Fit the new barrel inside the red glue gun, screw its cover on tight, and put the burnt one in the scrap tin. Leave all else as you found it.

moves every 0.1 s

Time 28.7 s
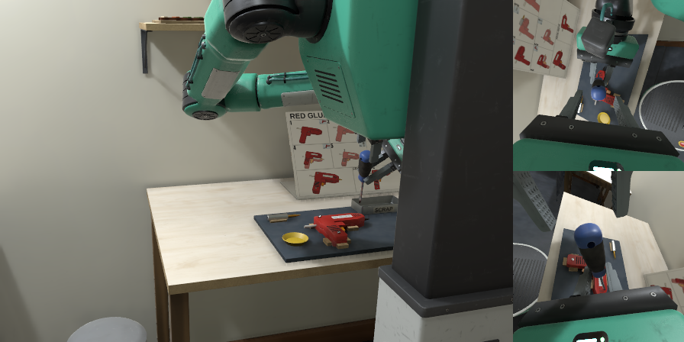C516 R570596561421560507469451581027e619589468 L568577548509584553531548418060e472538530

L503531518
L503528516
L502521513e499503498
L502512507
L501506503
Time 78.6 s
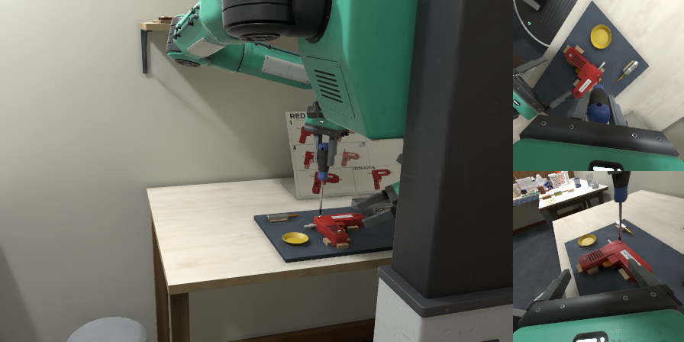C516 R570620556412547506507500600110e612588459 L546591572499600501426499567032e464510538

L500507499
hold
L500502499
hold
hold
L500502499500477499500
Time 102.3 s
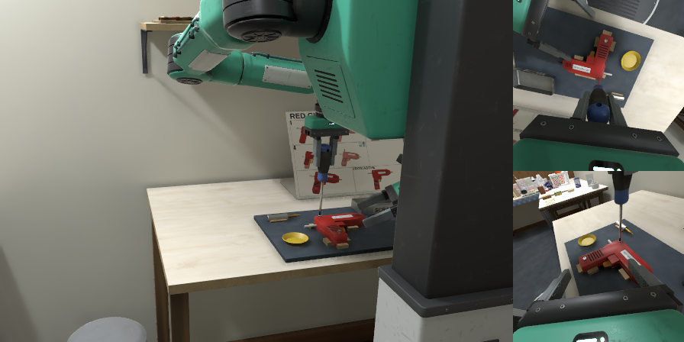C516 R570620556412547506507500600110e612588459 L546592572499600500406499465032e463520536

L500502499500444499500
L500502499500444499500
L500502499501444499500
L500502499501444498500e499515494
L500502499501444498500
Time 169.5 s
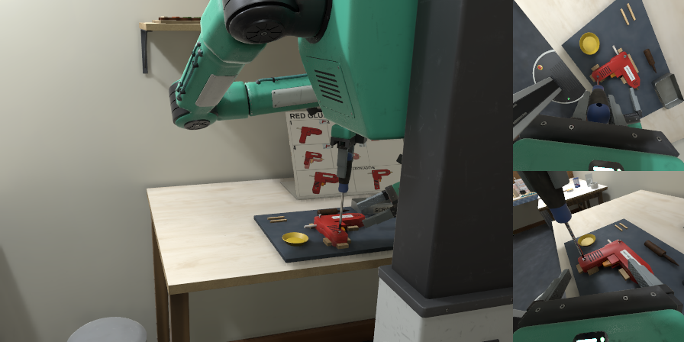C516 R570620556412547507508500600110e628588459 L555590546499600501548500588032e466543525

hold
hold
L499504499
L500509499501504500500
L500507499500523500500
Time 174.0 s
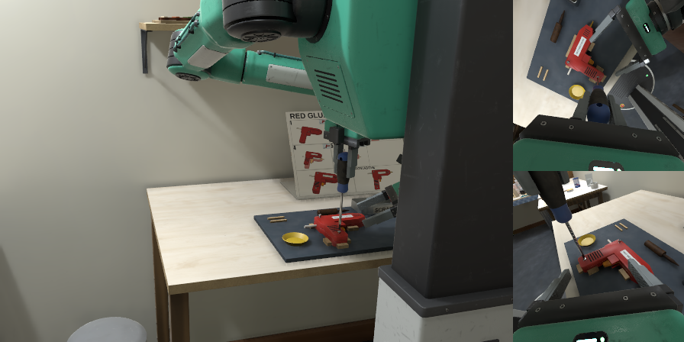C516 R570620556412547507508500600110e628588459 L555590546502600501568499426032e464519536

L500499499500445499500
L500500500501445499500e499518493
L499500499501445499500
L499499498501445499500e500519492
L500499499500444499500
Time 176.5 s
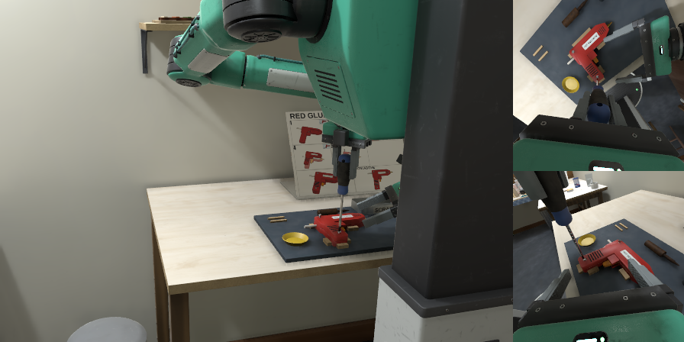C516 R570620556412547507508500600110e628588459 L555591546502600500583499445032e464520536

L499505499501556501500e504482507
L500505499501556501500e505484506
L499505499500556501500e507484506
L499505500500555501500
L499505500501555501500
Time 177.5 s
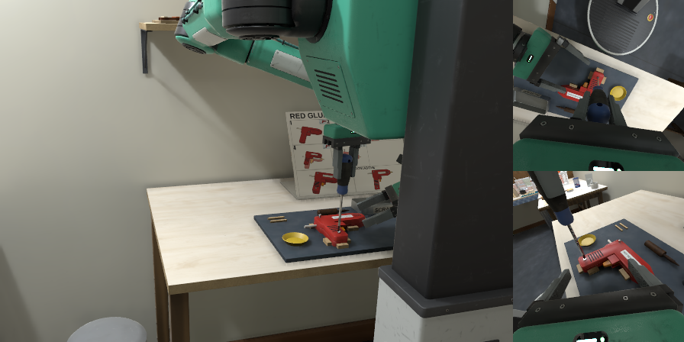C516 R570620556412547507508500600110e628588459 L555591545500600497407499463031e469502542

L500505500501556500500e507489503
L500505500500555500500e507490503
L499505500500548500500
L499504499500536500500
L499499499501517500500
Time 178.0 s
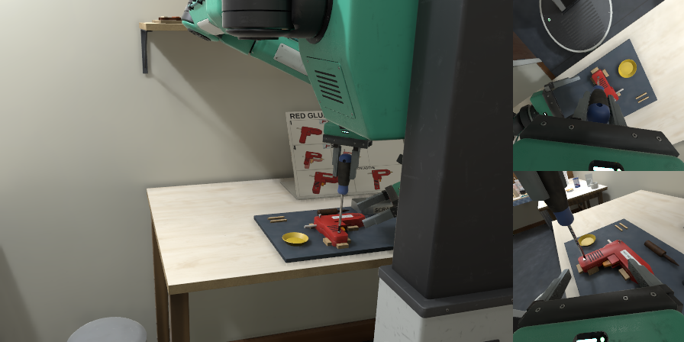C516 R570620556412547507508500600110e628588459 L555591545498600498411499545031e473496543

L499495499501496500500
L500494499500472499500
L500496498500454499500
L500499498501446499500e495509498
L500500499501446499500
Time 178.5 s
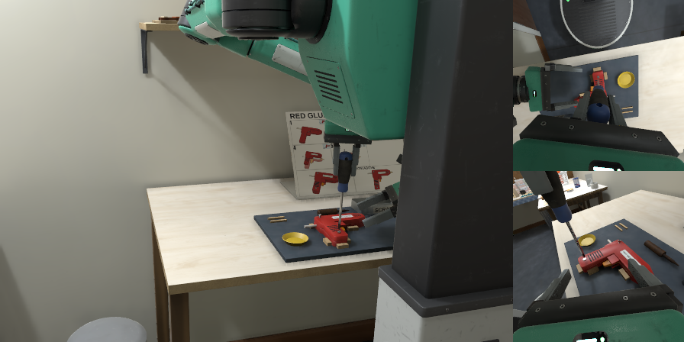C516 R570620556412547507508500600110e628588459 L555590545499600498400499496031e471498543

L500499499500446499500
L500499499500445499500
L500500499501445499500e496511497
L500500499501445500500
L500499498500445499500
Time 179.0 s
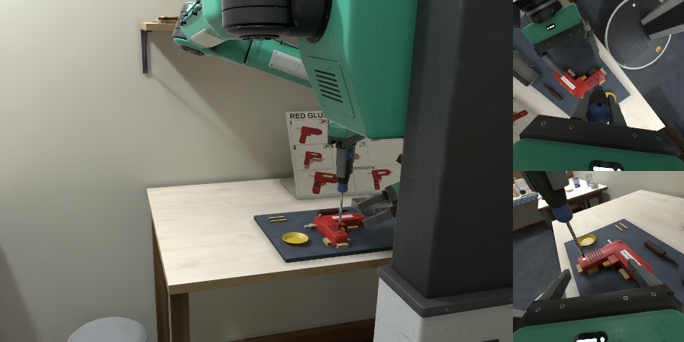C516 R570620556412547507508500600110e628587459 L555590546501600499451499413031e467505541

L500499499500445499500
L499499499500445499500e494515495
L500500499501445499500
L500500499501445499500e496515495
L500499499500445499500
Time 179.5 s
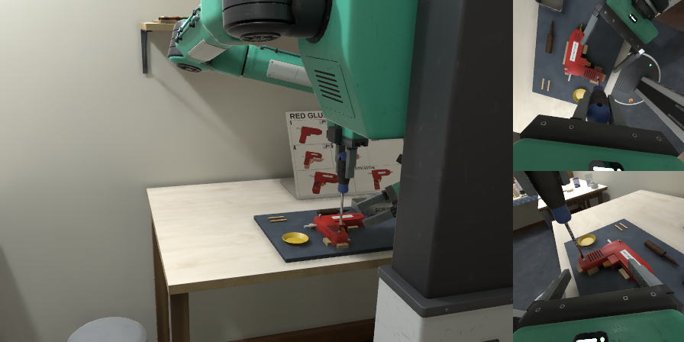C516 R570620556412547507508500600110e628588459 L555590546502600500551499414031e464514538

L499499499500446499500
L499500499501445499500e498517494
L500499499501445499500
L500499499500445499500
L500499499500445499500e500518493
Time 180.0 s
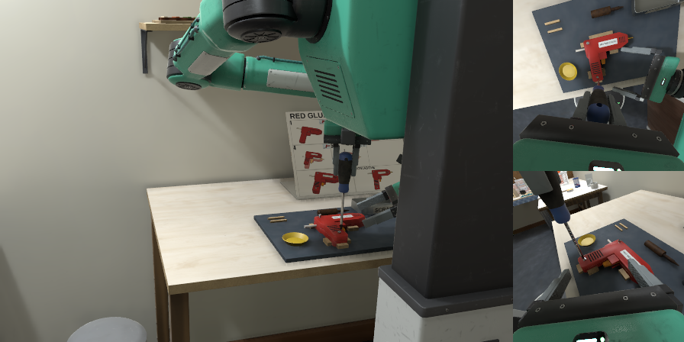C516 R570620556412547507508500600110e628588459 L555590546501600501600499500031e463524534

L499500499501444499500
L500500499501445499500
L500500499501447499500e502521491
L500499499501459500500
L500499499500472500500
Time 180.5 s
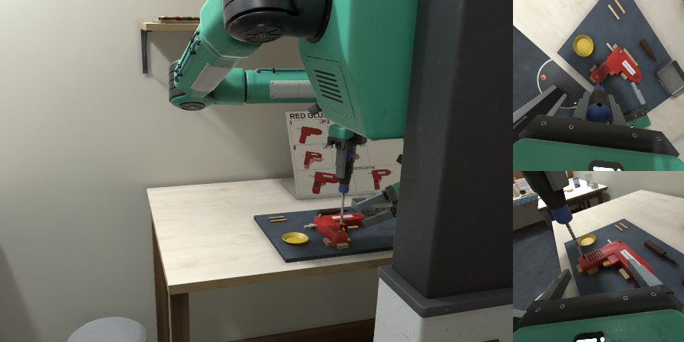C516 R570620556412547507508500600110e628588459 L555590546499600502562499578031e464534530

L500499499500485499500
hold
hold
L499501498500500501500
L499502498
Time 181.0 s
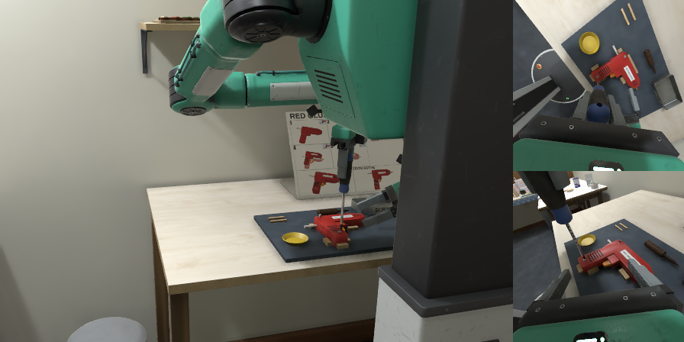C516 R570620556412547507508500600110e628588459 L555591546499600501546499589031e465536529

L500505498
L500506499500504500500
L500505499500523501500e499491505
L500505499500544501500e498482509
L500505499500553501500e497479509
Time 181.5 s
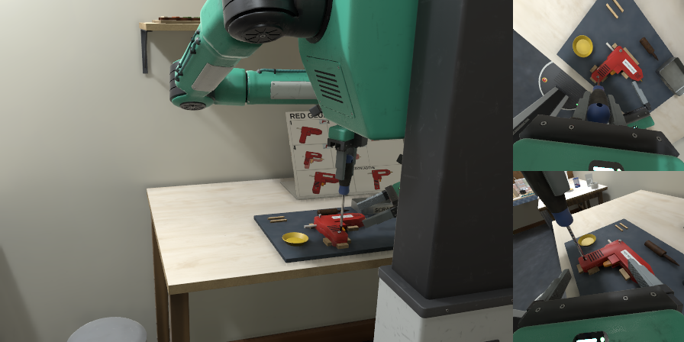C516 R570620556412547507508500600110e628588459 L555591545499600502572500569031e465532531

L500505500500556501500e498480508
L500505500500556501500e499481508
L500505499500555501500e499481508
L500505499500555500500e500481507
L500505499500556500500
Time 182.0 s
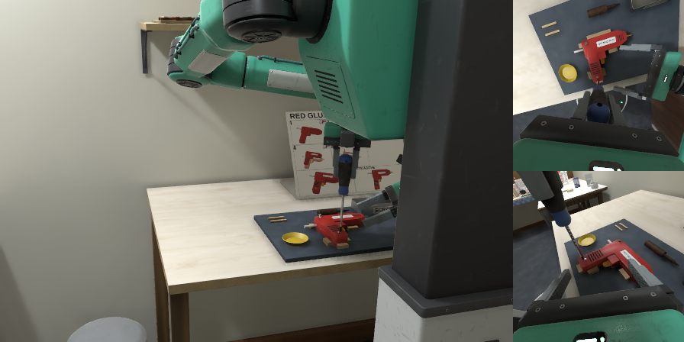C516 R570620556412547507508500600110e628588459 L555591545501600501596499474031e464520536

L500505499500557501500
L500505499501556501500
L500505499501556500500e503484505
L500505499500556500500e503484505
L499505500500556500500e505485505
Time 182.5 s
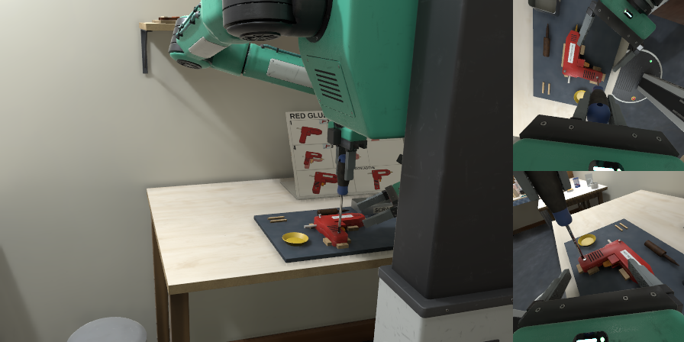C516 R570620556412547507508500600110e628587459 L555591545502600499536499407031e466510539

L499505499501556500500e506485505
L500505499501556500500
L500505500501556500500
L500505500501556500500
L500505500501555500500
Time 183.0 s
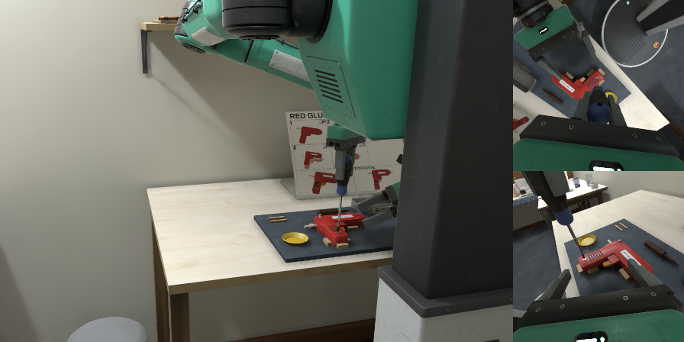C516 R570620556412547507508500600110e628588459 L555591545500600497429498429031e469502542

L500505500501555500500
L500505500500556499500e507489503
L500505500500556499500
L501505499500555499500
L501504499500548499500
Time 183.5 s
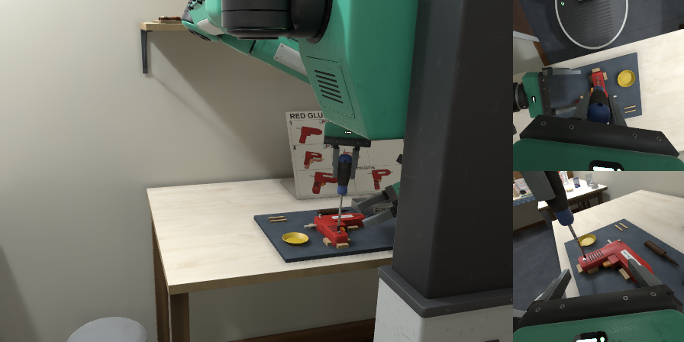C516 R570620556412547507508500600110e628588459 L555591545498600498403498524031e473495544

L501504499500537499500
L501499498500518499500
L500495498500496499500
L500494499500472499500e496500499
L500496498501454499500e493506498
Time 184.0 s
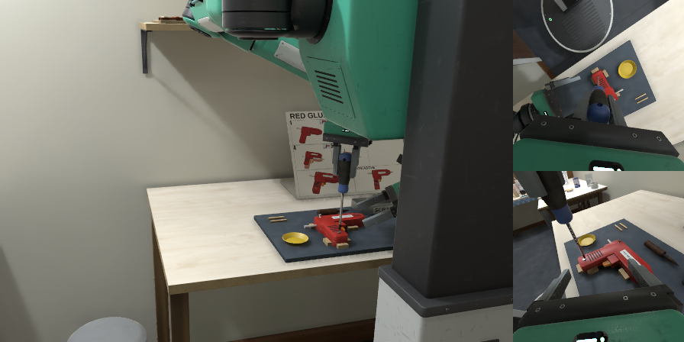C516 R570620556412547507508500600110e628588459 L555590545498600498407499536031e473494544

L500499498501447499500e494509498
L500500499501445499500
L500499499500445499500
L500499499500445499500
L500500499500445499500e494510497
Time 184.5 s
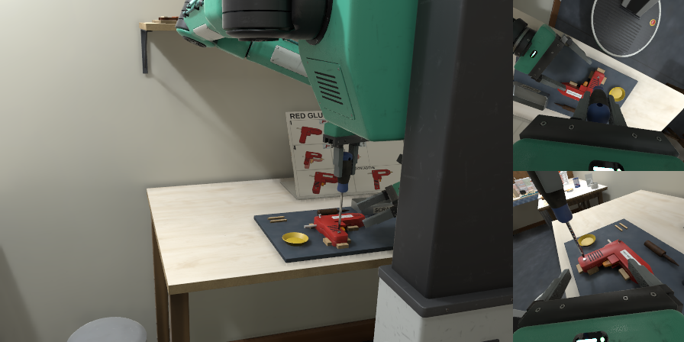C516 R570620556412547507508500600110e628588459 L555590545501600497421499439031e469500542

L500499499501445499500
L500499498501445499500
L500500498500445499500
L500500499500446499500e495514496
L500499500501445499500
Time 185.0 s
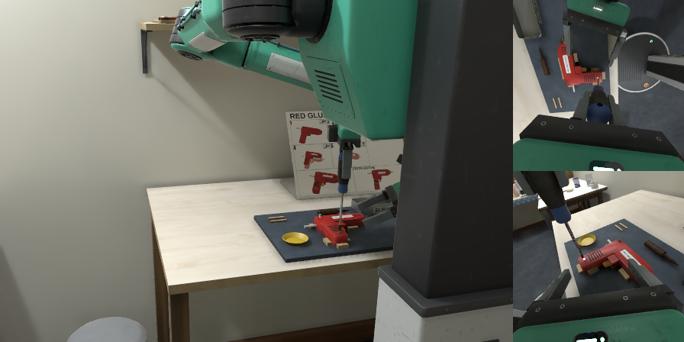C516 R570620556412547507508500600110e628588459 L556590545503600499501499400031e466507540

L500499499501444499500e496513496
L499499499500444499500
L499500499500445499500
L499500500500445499500e498519494
L500499500501445499500
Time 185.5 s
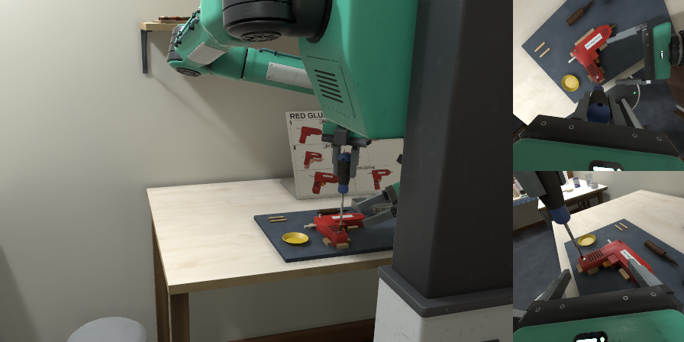C516 R570620556412547507508500600110e628588459 L555590546502600502592499460031e464516537

L500499499501445499500e500516495
L500499498500446499500
L499499499500445499500
L499500499501445499500e501520492
L500500499501447499500
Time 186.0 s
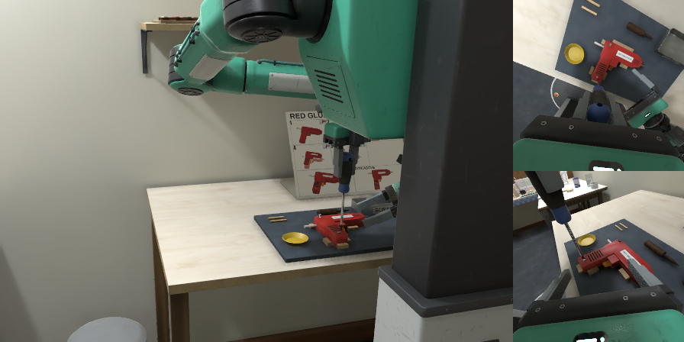C516 R570620556412547507508500600110e628588459 L555590546499600502581500558031e464526533

L500499499501458499500
L500499498500472500500e501510496
L500499498500485500500
hold
hold
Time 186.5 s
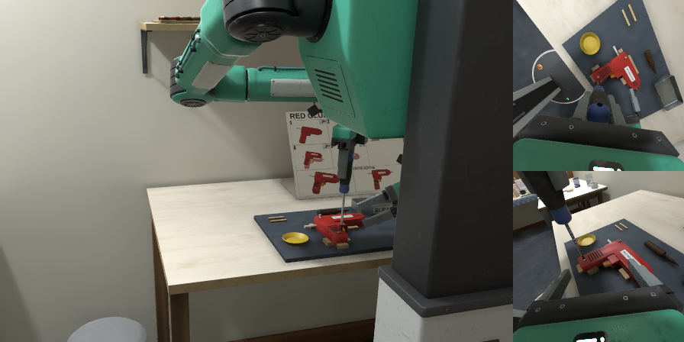C516 R570620556412547507508500600110e628587459 L555590546498600501546500589031e465532531

L499499499
hold
L500501499
L500502499501500501500
L499505499
L499506499500504500500
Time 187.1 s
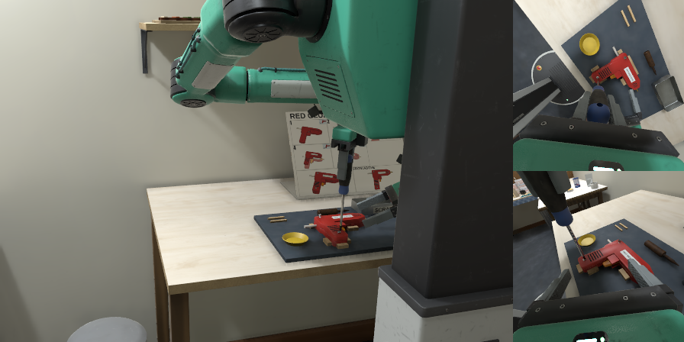C516 R570620556412547507508500600110e628587459 L555591546497600502546499589031e465532531

L500505499499523500500
L500505499499543501500e499483508
L500505499499554501500e499479509
L500505499500556501500e498481507
L500505499500555501500e499482507
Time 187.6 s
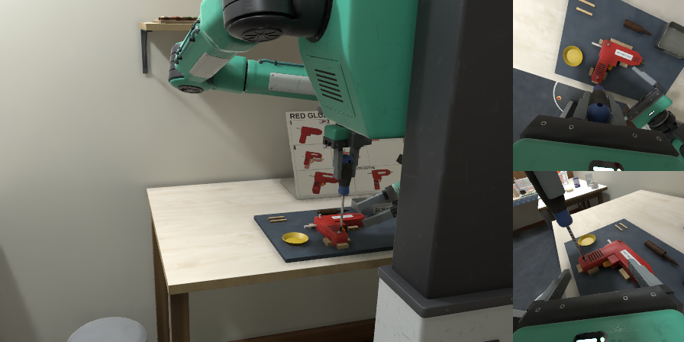C516 R570620556412547507508500600110e628587459 L555592546499600503594500534031e464523535

L500505499500556501500e500482507
L500505499500556501500e501482506
L500505499500556501500e501484505
L499505499500555501500e502484505
L499505499501555500500e502483505
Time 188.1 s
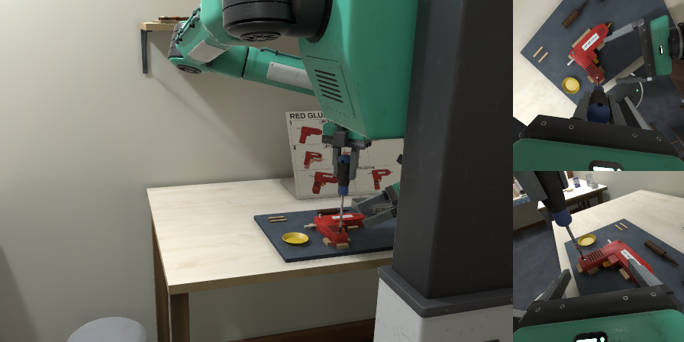C516 R570620556412547507508500600110e628588459 L555592545502600501577499436031e465513538

L499505499501555500500
L500505500501556501500
L500505500501556501500
L500505500500555501500
L499505499500548501500
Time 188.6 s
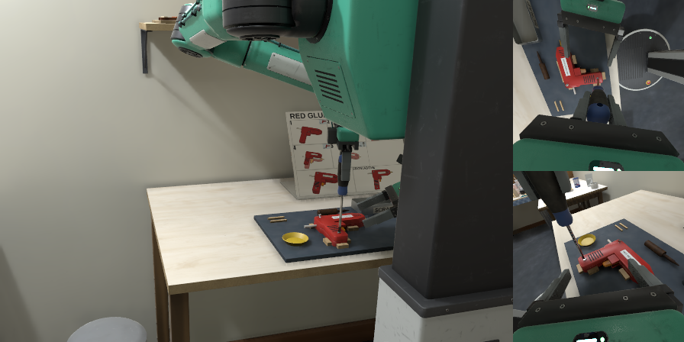C516 R570620556412547507508500600110e628588459 L556592545503600499495499400031e467504541

L499503498500542501500e506491503
L499503498500542500500
L499503499500544501500
L499503499500542501500e507492503
L499503499500539501500
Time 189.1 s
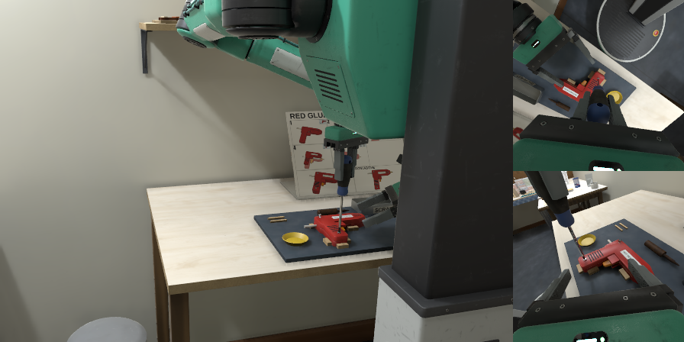C516 R570620556412547507508500600110e628588459 L556592545501600497419499441031e470499542

L499503499500534500500
L499503499500528500500
L499503499501517500500
hold
hold
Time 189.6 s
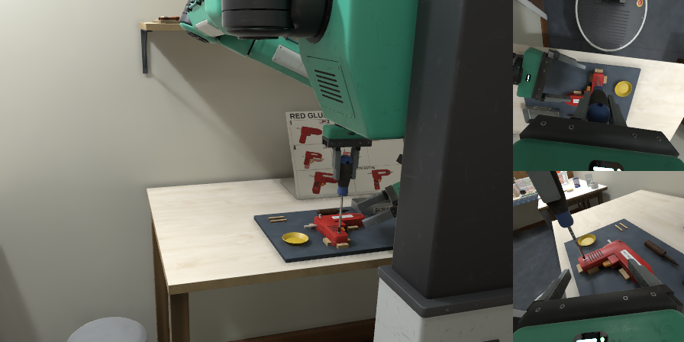C516 R570620556412547507508500600110e628588459 L555592545500600497402499478031e472497543

L500497500500498500500
L500493500500493500500e498495500
L500493499501474499500e496497499
L500496499501455499500e494504498
L500498499501447499500e493511497
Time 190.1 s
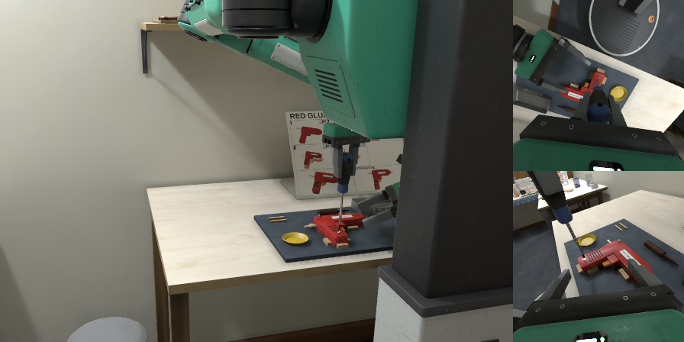C516 R570620556412547507508500600110e628588459 L556590545502600497417500444031e470497543

L500499499500445499500
L500499499500445499500e494511497
L500499499500446499500
L500500499501446499500
L500500499500447499500e494514496
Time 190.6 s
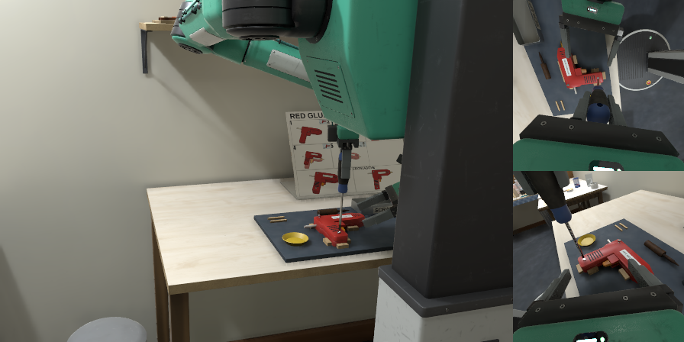C516 R570620556412547507508500600110e628588459 L556590546503600500505500400031e466504541

L499499499500459500500
L500499499500474500500
L500499499500487500500
hold
hold
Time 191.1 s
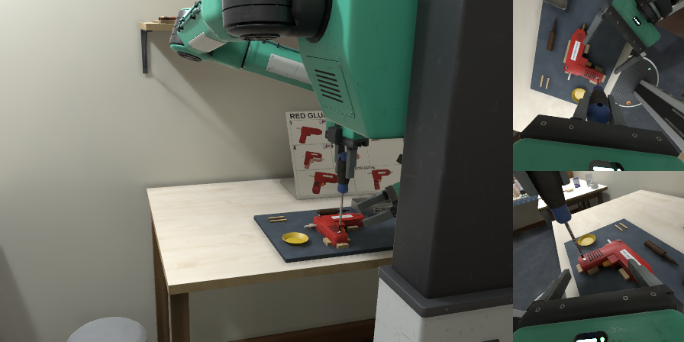C516 R570620556412547507508500600110e628588459 L555590546503600500547499412031e466507540

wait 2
L500501499501500500500
L500503500
L500506499
L500507499501504500500
L500504499501523500500
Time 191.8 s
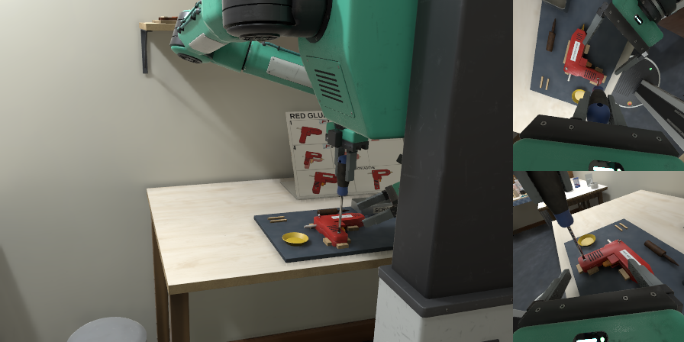C516 R570620556412547507508500600110e628587459 L556592546502600501545500411031e466508540

L500504499500543500500e503489503
L500503500500553500500e505485504
L500503499500555501500
L500503499500556501500
L499502499501554500500
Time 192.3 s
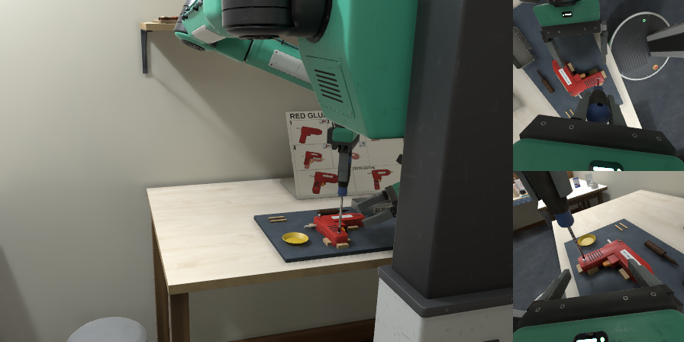C516 R570620556412547507508500600110e628588459 L556592545503600498457499410031e469501542

L499502499501537500500
L499502500501517500500
hold
L500502500501503499500
hold
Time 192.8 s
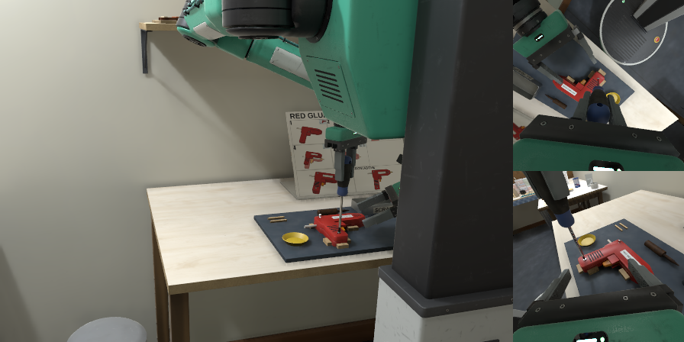C516 R570620556412547507508500600110e628588459 L556592545502600497429499429031e470499542

hold
L500502500501497499500
L500501500501492499500
L500497500e500497500
L500493500
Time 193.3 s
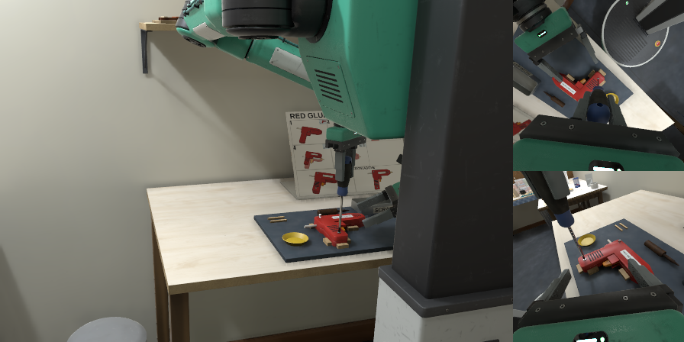C516 R570620556412547507508500600110e628588459 L556592545502600497434499425031e470499542

L500488500501499500500
L499486499
L498490502500497500500
L497496507500494500500
L495498514500490500500
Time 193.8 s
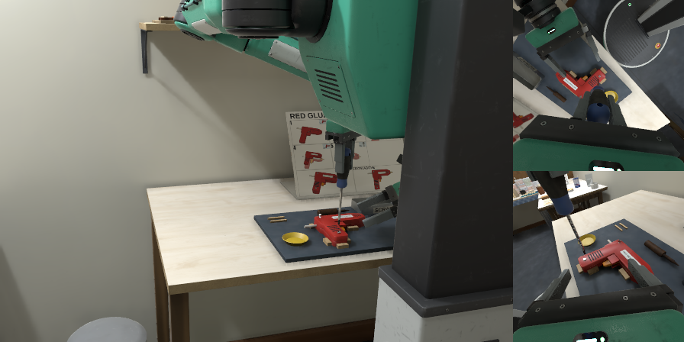C516 R570620556412547507508500600110e628587459 L555588547502600498438500421031e468496542

L493497520500487499500
L491497524501484499500
L490497525501483500500
L491497525500483500500
L492497525500483500500e497500499
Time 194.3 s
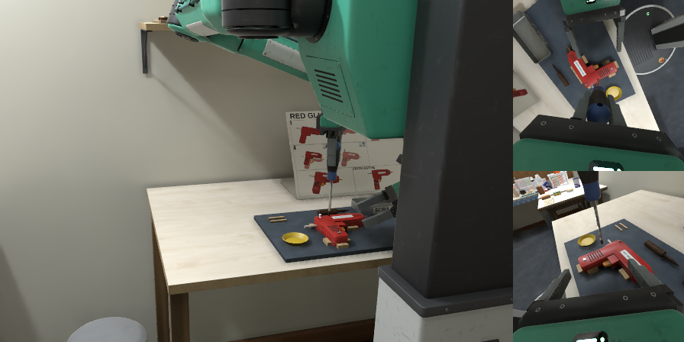C516 R570620556412547507508500600110e628587459 L551587559503600499461500408031e465497541

L491497524501483500500e497499499
L491498523501484500500e497499499
L493501518501488500500
L495504513500492500500
L498505506500495500500
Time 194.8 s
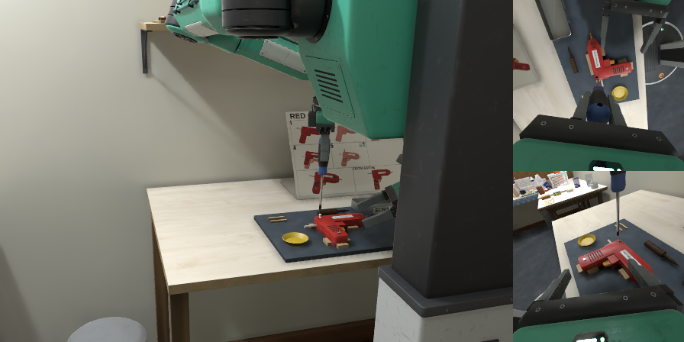C516 R570620556412547507508500600110e628587459 L546587572503600500488500401031e464497540

L499504502
L500502499
hold
hold
hold
hold
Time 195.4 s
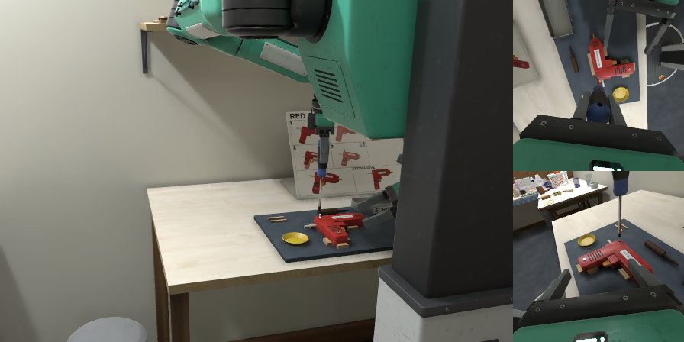C516 R570620556412547507508500600110e628587459 L546589572503600500490500400031e464498540

L499499499500477499500
L499499499501454499500e498503499
L500498499501445499500
L500497499501445499500e501504500
L500498500500445499500
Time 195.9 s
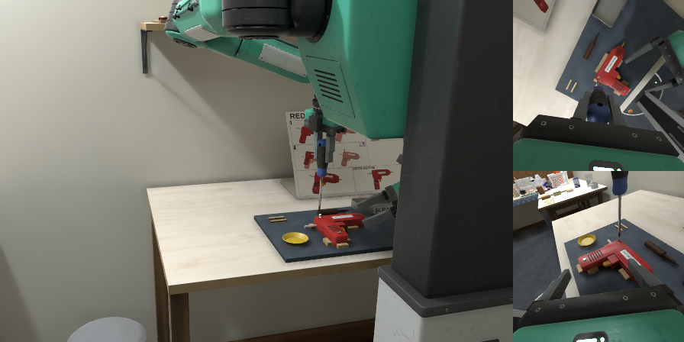C516 R570620556412547507508500600110e628587459 L546588572502600503569500427031e463500540

L500499500500446499500e501504500
L499499499501445499500
L499498499501445499500e502506500
L499498498501445499500
L499498499501446499500e503508500
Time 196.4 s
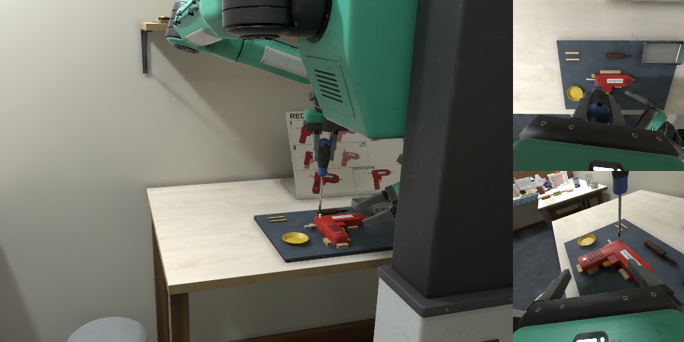C516 R570620556412547507508500600110e628588459 L546588573499600504598500522031e464503540

L499499499501444499500
L500499499501445499500e503507500
L500499498501445499500
L499498498501445499500e501508499
L499498498501445499500
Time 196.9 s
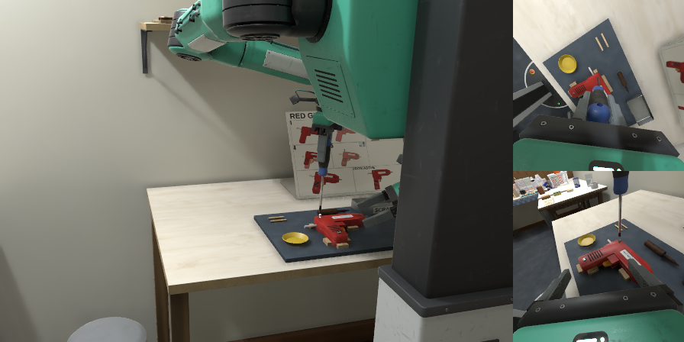C516 R570620556412547507508500600110e628588459 L546588573496600501541500591031e464507539

L499498498501447500500e502509499
L500499499501461500500
L500499499501478500500
L500499498500491500500
hold
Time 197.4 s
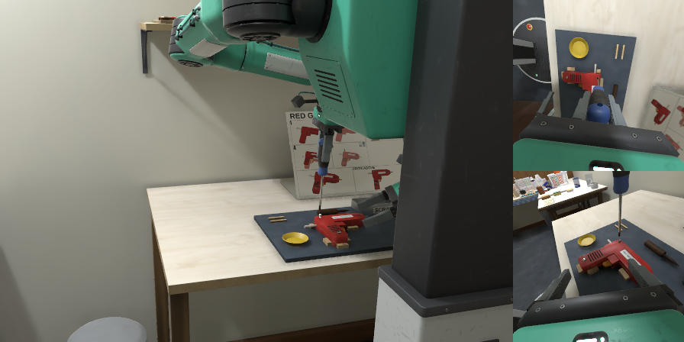C516 R570620556412547507508500600110e628588459 L545588572495600499481500598031e465510539

hold
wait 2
L500503499500500499500
L501507499500500498500
L501507499
L500504499
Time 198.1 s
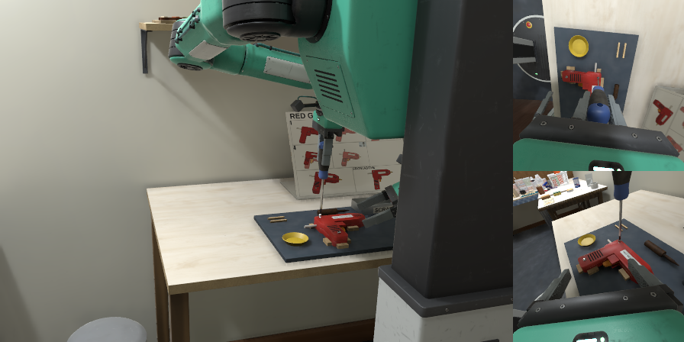C516 R570620556412547507508500600110e628588459 L546590572497600499481501598031e464512538

L500503499
L500504499
hold
hold
hold
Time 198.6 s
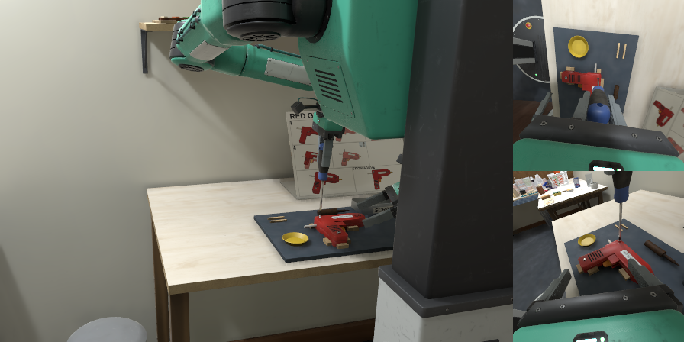C516 R570620556412547507508500600110e628587459 L546591572496600499481501598031e465513538

L500502499499522499500e500496501
L500502499499546500500
L501502498499555500500e500491502
L501502498499556500500
L500502498499556500500e501492502
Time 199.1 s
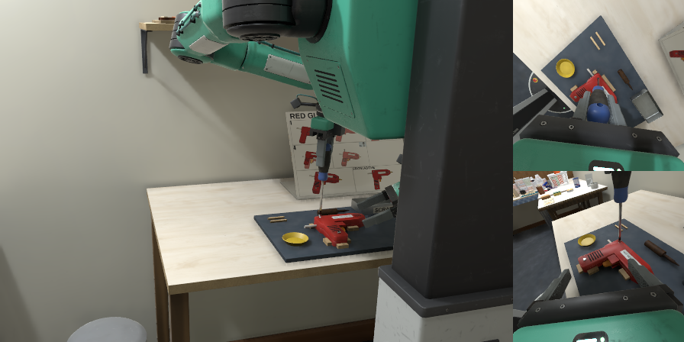C516 R570620556412547507508500600110e628588459 L546591573496600502561501579031e465509539

L500502498499556500500
L500502498499556501500
L500501498499556501500e502493502
L499501498499555501500
L499501498499555502500e500493501
